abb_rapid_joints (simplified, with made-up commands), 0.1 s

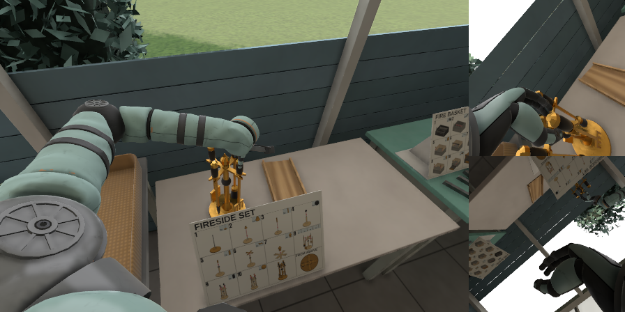R joints -15 65 3 109 -23 13 -12, 460 -438 438, 97 -26 -2, 26 96 -5, 16, tips 13 25 105, 20 54 105, 6 53 105. L joints 58 63 -69 107 72 -101 131, 491 296 335, 0 0 -100, -78 -62 0, 34, tips 13 -16 104, 20 -62 105, 5 -62 105. Torso joints 411. Base. Head 32 44. Camera 64 44 831, 61 38 -69, 53 -85 0
T_ROB_R: MoveAbsJ [-15.3,65.0,3.5,108.8,-22.6,12.6,-12.5], v10, fine, tool0;
T_ROB_R: g_MoveTo 15.8;
T_ROB_R: Set_thumb [12.8,25.2,104.6];
T_ROB_R: Set_index [19.8,54.0,105.4];
T_ROB_R: Set_middle [5.7,53.4,105.2];
T_ROB_L: MoveAbsJ [57.6,63.4,-68.7,107.3,71.5,-100.5,130.9], v10, fine, tool0;
T_ROB_L: g_MoveTo 34.0;
T_ROB_L: Set_thumb [12.7,-15.8,104.3];
T_ROB_L: Set_index [19.9,-62.4,105.2];
T_ROB_L: Set_middle [5.4,-62.5,105.1];
Set_torso [410.8];
Set_base [0.0,0.0,0.0];
Set_head [32.0,43.5];

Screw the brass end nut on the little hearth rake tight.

T_ROB_R: g_MoveTo 15.7;
T_ROB_R: Set_thumb [12.5,25.2,104.8];
T_ROB_R: Set_middle [5.6,53.7,105.2];
T_ROB_L: MoveAbsJ [59.6,59.9,-69.7,104.1,78.5,-111.0,145.4], v150, fine, tool0;
T_ROB_L: g_MoveTo 28.0;
T_ROB_L: Set_thumb [12.7,-19.8,104.3];
T_ROB_L: Set_index [19.9,-58.9,105.2];
T_ROB_L: Set_middle [5.4,-58.5,105.1];
Set_head [31.9,43.5];
